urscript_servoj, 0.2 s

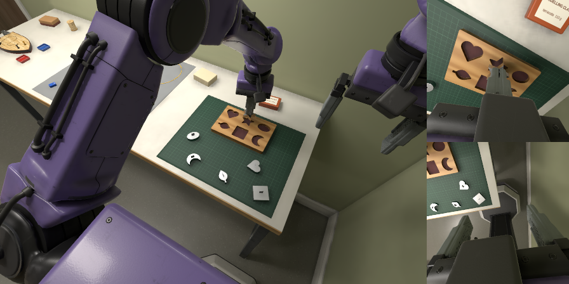R joints 170 2 33 99 18 -87 60, 420 -57 279, 0 0 -100, 0 -100 0, 94. L joints 135 -6 5 81 18 -62 42, 577 172 67, 0 0 -100, 31 -95 0, 0. Torso joints 641. Camera 113 36 564, 49 28 -82, 50 -87 0
servoj([2.9594, 0.0351, 0.5772, 1.7275, 0.3118, -1.5246, 1.0485]) # right
rq_move(0) # right
servoj([2.3478, -0.1128, 0.0907, 1.4215, 0.3143, -1.0795, 0.7314]) # left
rq_move(255) # left
set_torso([0.641])

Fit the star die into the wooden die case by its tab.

servoj([2.3385, -0.1169, 0.0905, 1.4291, 0.3101, -1.0596, 0.7262]) # left
